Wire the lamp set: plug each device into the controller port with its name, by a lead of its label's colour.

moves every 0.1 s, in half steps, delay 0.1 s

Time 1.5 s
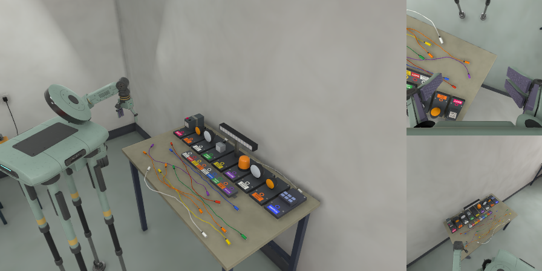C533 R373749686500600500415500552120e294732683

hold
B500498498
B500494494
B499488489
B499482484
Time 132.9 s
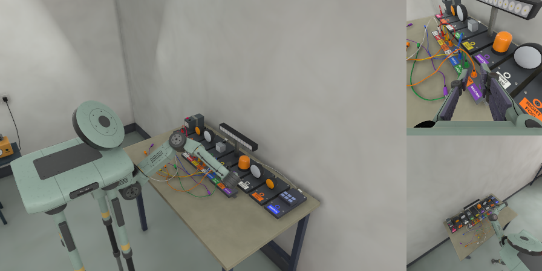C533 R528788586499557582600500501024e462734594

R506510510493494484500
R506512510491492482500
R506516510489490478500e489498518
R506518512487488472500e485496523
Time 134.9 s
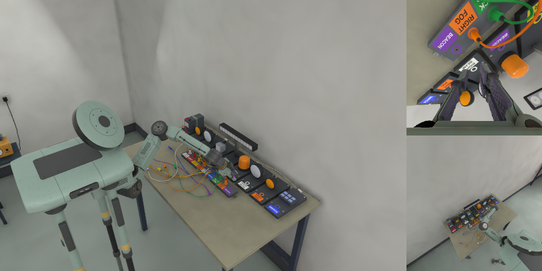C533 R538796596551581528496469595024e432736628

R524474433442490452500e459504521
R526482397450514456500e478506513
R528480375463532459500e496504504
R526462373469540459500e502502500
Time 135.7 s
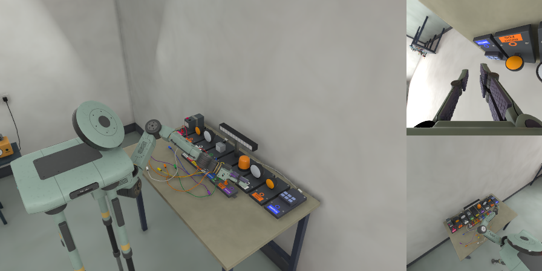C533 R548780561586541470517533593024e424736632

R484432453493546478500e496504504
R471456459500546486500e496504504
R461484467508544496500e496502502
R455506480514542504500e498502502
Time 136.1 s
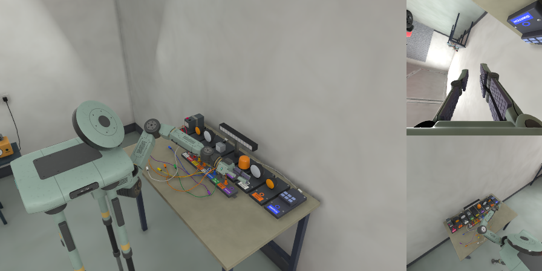C533 R545762548574520436556534576024e422735632

R448526492522540511500e498500502
R444544504529536515500e496498500
R440556512537534515500e498498498
R435562520545536514500e498496498
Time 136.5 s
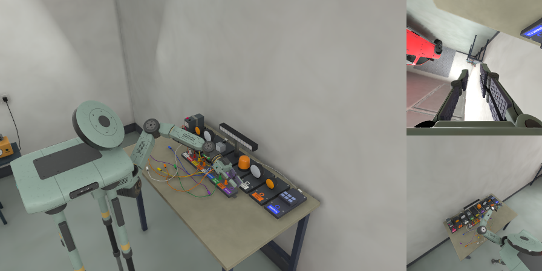C533 R534767546551536422574528561024e421735632

R433562530550534512500e498492496
R435558540550532510500e498492496
R440554550550530510500e500494496
R446548560550528510500e502494496
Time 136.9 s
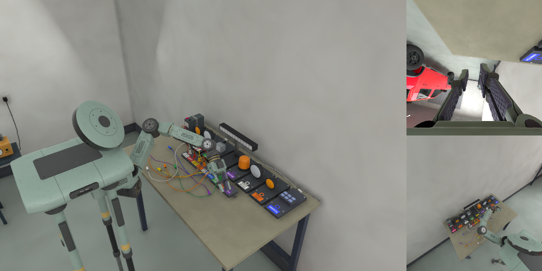C533 R520780552528566430586515549024e420734632

R454540566548522510500e502494494
R460532569548518510500e502494494
R466524571544514510500e502494496
R472514569540510511500e502492496
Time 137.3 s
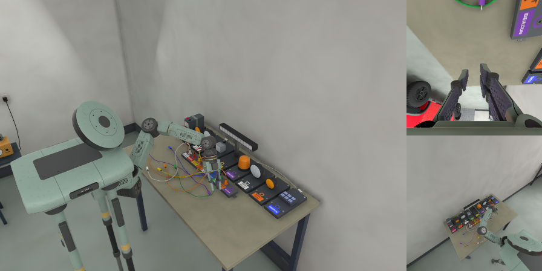C533 R509789567512589456592506538024e419734632

R478508565536508509500e502494496
R482504559532506507500e502496496
R484500553528504507500e502496496
R486496547526502507500e502494496
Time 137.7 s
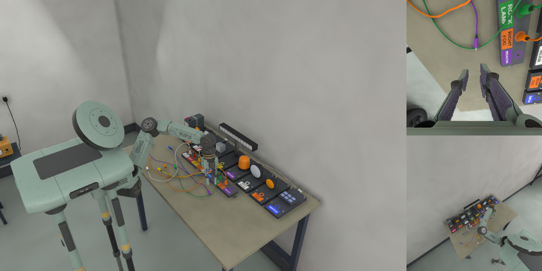C533 R504792582504598481594502534024e419733632

R489496536520502505500e502496496
R493496526516502503500e500496498
R495496518510500502500e500498498
R496498510506500502500e500498500
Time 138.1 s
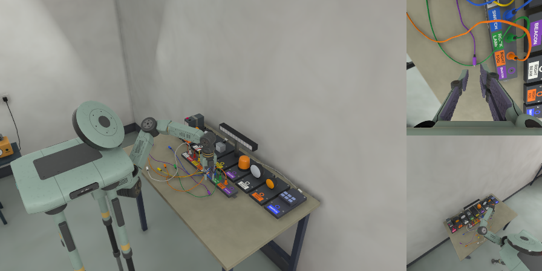C533 R501791591501600497594500534024e419732631

hold
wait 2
R500500500
R500502500
R500514500e504520510
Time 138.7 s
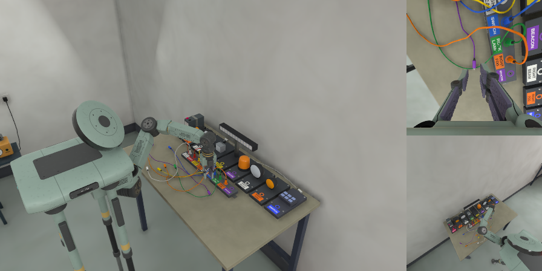C533 R501791592500600500594500534024e419732631

R500528500e511542522
R502546502e515560529
R502558500e519576533
R500558498e517576529
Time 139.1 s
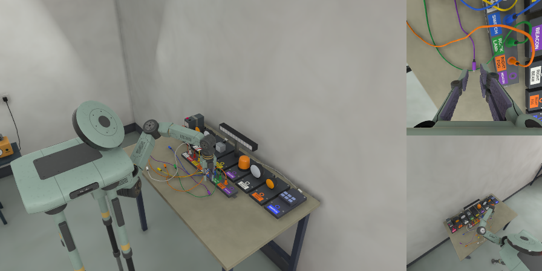C533 R501796592500600500594500534024e421740635

R500550500e511552518
R500536500e502524508
R500522500e500510504
R500510500e500504502
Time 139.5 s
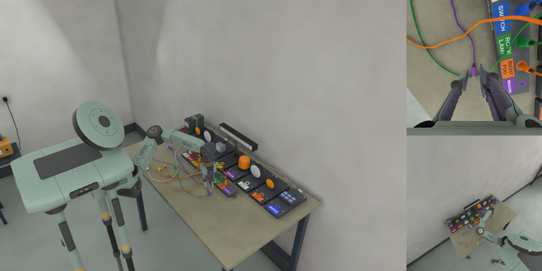C533 R501807592500600500594500534024e424752639

Re498502502
hold
hold
hold
R498510500
